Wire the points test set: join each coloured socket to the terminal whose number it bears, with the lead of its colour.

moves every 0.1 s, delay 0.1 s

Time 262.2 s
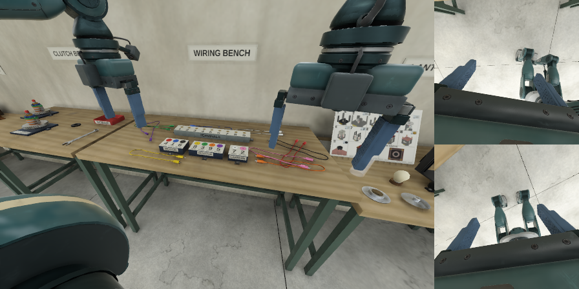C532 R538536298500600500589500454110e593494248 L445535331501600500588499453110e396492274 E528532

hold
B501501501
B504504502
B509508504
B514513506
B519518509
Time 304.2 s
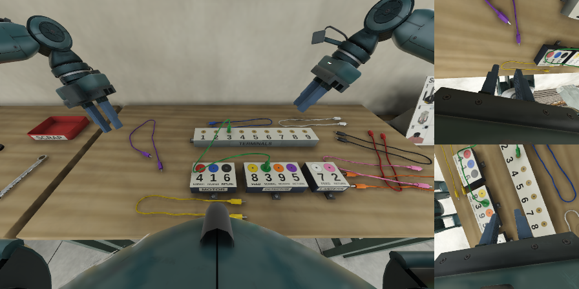C546 R563557339456590499521511597030e622525275 L430567329533589468594468508029e383514277 E500546

R541493466500518494500e525505453 L519516514485489504500
R541494465500518495500 L518517513485489504500
R541496465501518495500 L516520512485490505500
R540497464501518496500 L514523510485490505500e523520527
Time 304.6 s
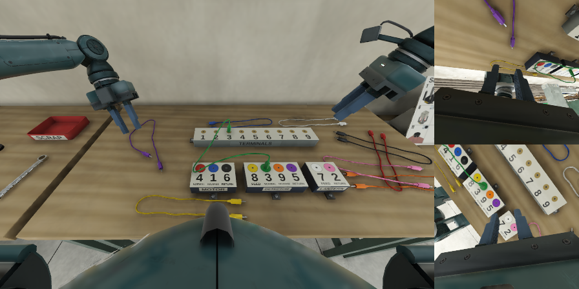C546 R580554324465593511547507588030e631529255 L438574335534582454593478529029e394518291 E500546

R540499464502519496500 L512524509485490506500e523523525
R540502464502519497500 L509526507485491507500
R538505465502518497500 L507526505486492507500
R531508472501513498500 L505525503489494505500
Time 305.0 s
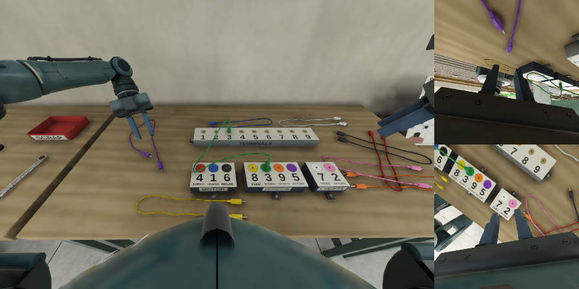C546 R597555309474594523569502572030e635538234 L442585338533573441589495544029e404527300 E500546

R521509480501507499500 L502521502494496503500e509521508
R511507490 L501513501
L500505500
R500500500 L500500500500500500500
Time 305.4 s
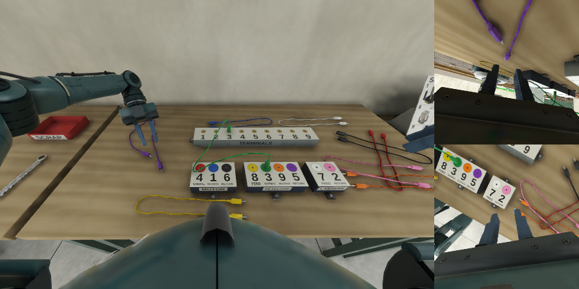C546 R603557304477594525574500567030e634542227 L443591338534571438588500548029e406533302 E500546

hold
hold
L507510488
L514519476501501500500
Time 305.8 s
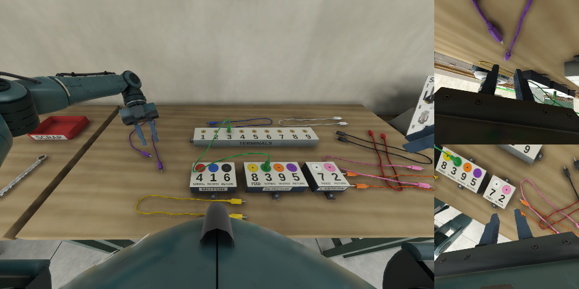C546 R603557304477594525574500568030e634542227 L444592337534571438588501548029e405533301 E500546

L517524470
L516522473500501499500
L511520481500501499500
L505517491
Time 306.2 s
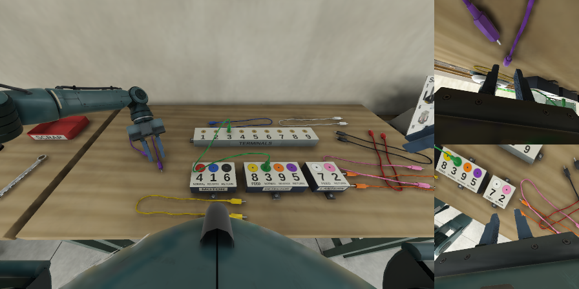C546 R603557304477594525574500568030e634542227 L450601326533571437589500546029e399535298 E500546

L501513498
L500510500
L500506500
hold
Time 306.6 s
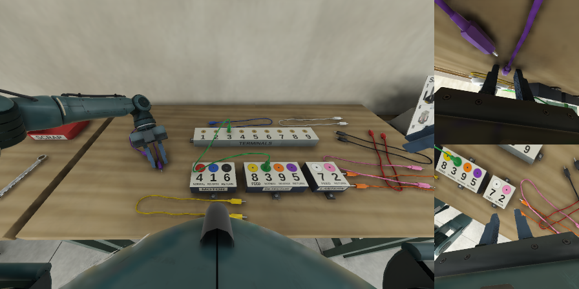C546 R603557304477594525574500568030e634542227 L450605325533571438589499546029e400537299 E500546

hold
L500502500
L500501499500500501471
hold
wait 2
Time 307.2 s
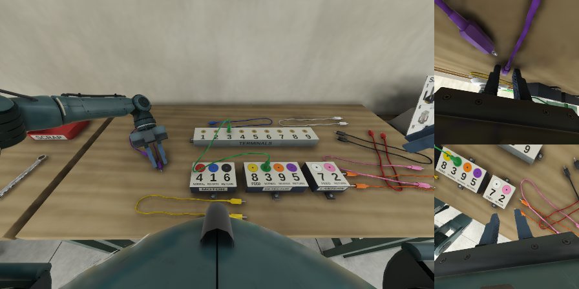C546 R603557304477594525574500568030e634542227 L451605325533571438589499546019e399537298 E500546

hold
hold
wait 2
L500490499e501491501
L502477500500500500500
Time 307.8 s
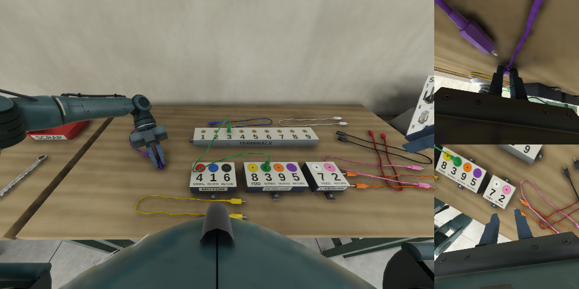C546 R603557304477594525574500568030e634542227 L450605325533571438589499546013e399537298 E500546

L508465502505502496500
L513460502509505491500
L518459503512507489500
L522463504513507488500e494482492
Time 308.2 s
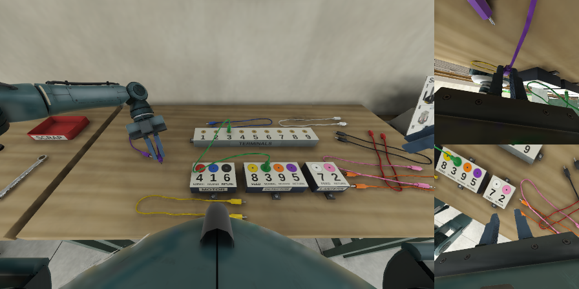C546 R603557304477594525574500568030e634542227 L454590325536573442590489542013e396529295 E500546

L526466504514507489500
L529469505514507489500
L532472505514508489500
L534474505514508489500
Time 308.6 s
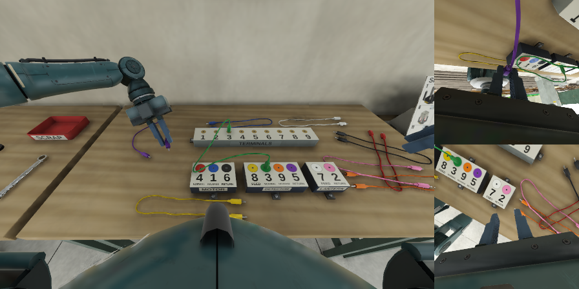C546 R603557304477594525574500568030e634542227 L465576327542578454590467528013e396523294 E500546

L536476504514507488500
L536479504513507487500e507495504
L536482504512507487500e508497505
L537484504512506487500e509499506
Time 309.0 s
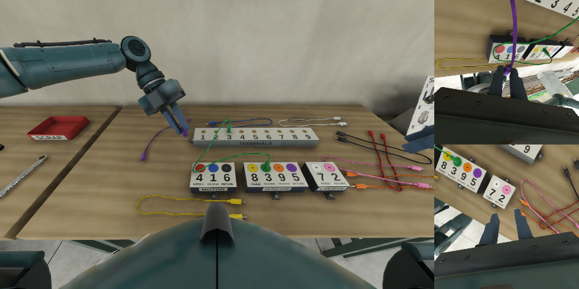C546 R603557304477594525574500568030e634542227 L480567329551578464585448509013e399521296 E500546

L537486503513506487500e507502505
L537487503514506488500e508501505
L537489503515505489500e510499506
L537492502516505491500
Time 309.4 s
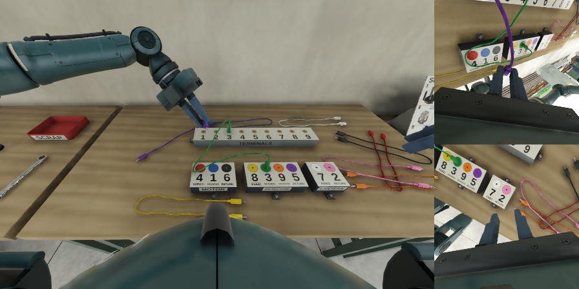C546 R603557304477594525574500568030e634542227 L496560330562574474575434491013e403521298 E500546

L538494500518505492500
L538496499518505493500
L538497498518504494500
L538498496518504496500e518490506
